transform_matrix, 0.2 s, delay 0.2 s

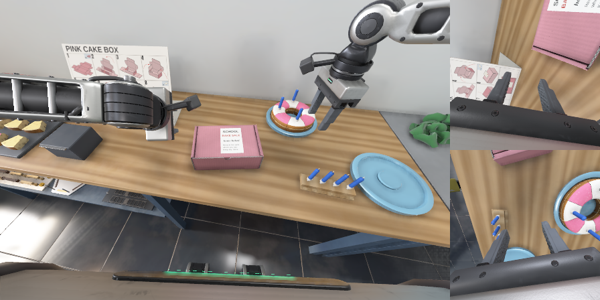R 459 -247 197, 0 0 -100, 100 8 0, 60. L 449 163 185, 69 5 -72, -72 -5 -69, 51. Base. Head 2 52. Camera 115 3 477, 62 2 -79, 3 -100 0
right matrix: -0.078 0.997 -0.005 0.459 0.997 0.078 -0.001 -0.247 -0.001 -0.005 -1.000 0.197; gripper: 0.060
left matrix: 0.067 -0.720 0.691 0.449 -0.998 -0.050 0.045 0.163 0.002 -0.692 -0.722 0.185; gripper: 0.051
base: 0.000 0.000 0.000
head: 0.033 0.907

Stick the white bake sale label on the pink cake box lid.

done
